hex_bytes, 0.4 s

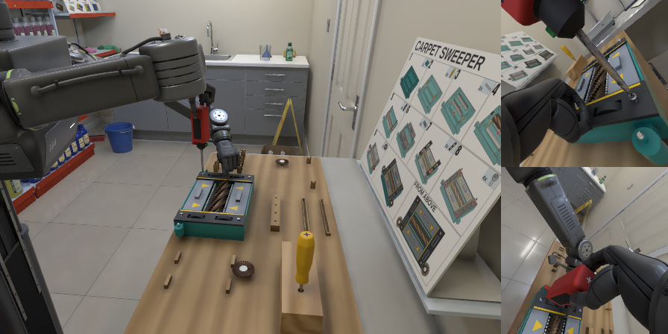R -146 282 933, 2 100 0, 37 -1 93, 35, tips 12 13 105, 20 61 105, 5 62 105, -9 36 47, -18 35 43. L -71 489 921, 11 94 -32, -32 34 89, 0, tips 14 -35 89, 16 -44 91, 6 -36 59, -9 -34 52, -18 -33 47. Base. Camera 548, 1 44 90, 100 -1 0

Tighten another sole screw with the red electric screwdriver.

800800800800800800BFE800800800800800800800800800800800800800800800800800800800800800FE8800800800800800800800800800800800800800800800800800800
